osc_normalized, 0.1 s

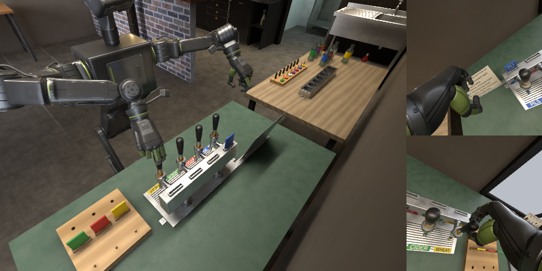R 491 -149 1069, 0 1 -100, 97 -24 0, 21, tips 15 29 124, 24 65 125, 6 65 125, -10 40 59, -21 40 53. L 486 287 1139, 0 -1 -100, -100 -3 0, 17, tips 17 -24 106, 17 -70 108, 6 -43 74, -10 -40 66, -21 -40 59. Base. Camera 903 -373 1590, -49 54 -69, 72 70 3

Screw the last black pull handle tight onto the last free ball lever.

[0.000, 0.000, 0.000, 0.002, -0.001, -0.336, 0.88, 0.000, 0.000, 0.000, 0.000, 0.000, 0.000, 0.000, 0.000, 0.000, 0.000, 0.000, 0.000, -0.001, 0.003, -0.006, 0.000, 0.000, 0.000, 0.000, 0.000, 0.000, 0.63, 0.000, 0.000, 0.000, 0.000, 0.000, 0.000, 0.000, 0.000, 0.000, 0.000, 0.000, 0.000, 0.000, 0.000, 0.000, 0.000, 0.000, 0.000]
